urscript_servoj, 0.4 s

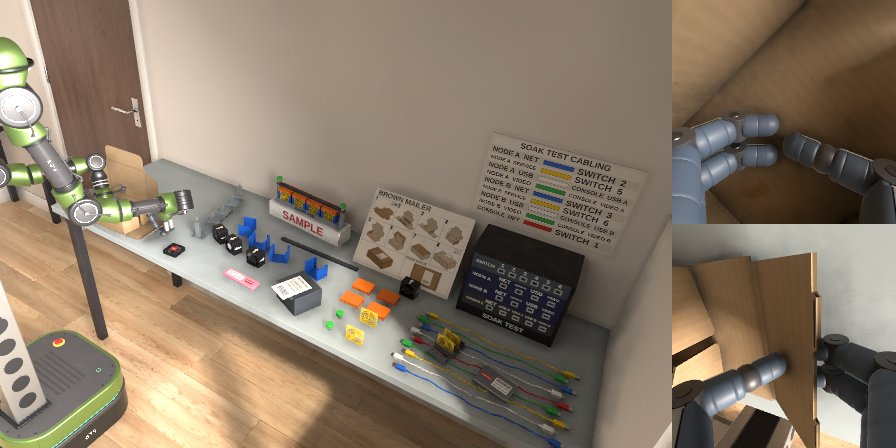R joints 19 10 73 58 -107 72, 481 -214 26, -3 38 -92, 7 -92 -38, 3, tips 0 -7 130, 12 14 131, -12 13 131. L joints -19 4 83 34 -91 61, 476 26 0, 26 -5 -96, -66 -74 -13, 3, tips 0 8 124, 12 -12 130, -12 -11 126. Torso joints 708. Base. Camera -584 -1607 1143, 74 41 -54, 52 -85 7
servoj([0.3334, 0.1725, 1.2705, 1.0145, -1.8675, 1.2513]) # right
rq_move(248) # right
set_thumb([0.000, -0.007, 0.130]) # right
set_index([0.012, 0.014, 0.131]) # right
set_middle([-0.012, 0.013, 0.131]) # right
servoj([-0.3252, 0.0754, 1.4480, 0.5970, -1.5831, 1.0560]) # left
rq_move(249) # left
set_thumb([0.000, 0.008, 0.124]) # left
set_index([0.012, -0.012, 0.130]) # left
set_middle([-0.012, -0.011, 0.126]) # left
set_torso([0.708])
set_base([0.000, 0.000, 0.0000])

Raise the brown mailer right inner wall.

servoj([0.3290, 0.1690, 1.2829, 1.0064, -1.8655, 1.2591]) # right
rq_move(255) # right
set_thumb([0.000, -0.001, 0.124]) # right
set_index([0.012, 0.007, 0.128]) # right
set_middle([-0.012, 0.004, 0.127]) # right
servoj([-0.3234, 0.0726, 1.4251, 0.5990, -1.5646, 1.0433]) # left
rq_move(233) # left
set_thumb([0.000, 0.014, 0.129]) # left
set_index([0.012, -0.014, 0.130]) # left
set_middle([-0.012, -0.013, 0.130]) # left
set_base([0.000, 0.000, -0.0001])
